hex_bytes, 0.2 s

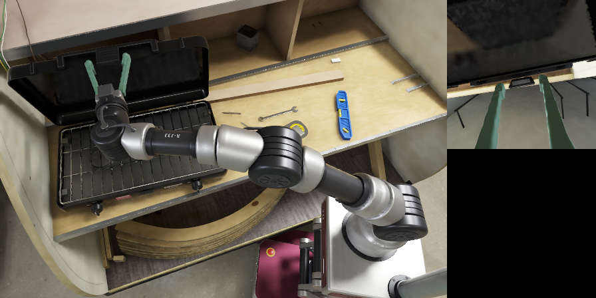R -302 565 610, -26 7 96, -96 2 -26, 78. Camera 951, 0 85 52, 100 1 0

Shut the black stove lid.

7FE8038078008008002F0
